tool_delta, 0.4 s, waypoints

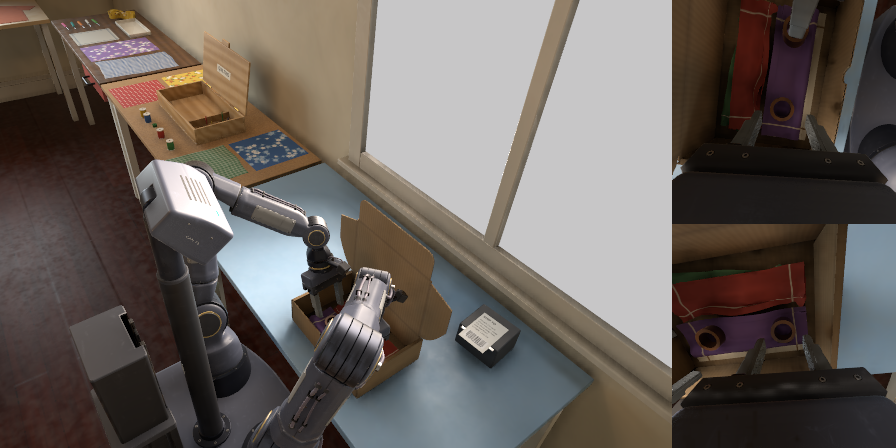R 106 994 741, -1 100 1, 54 1 -84, 53. L 16 991 867, 19 95 -26, -77 -2 -64, 62. Base. Camera 1070, 2 63 78, 100 -3 0

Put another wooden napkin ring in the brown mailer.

R501510455503500518489 L493496453502491471500 B500500500
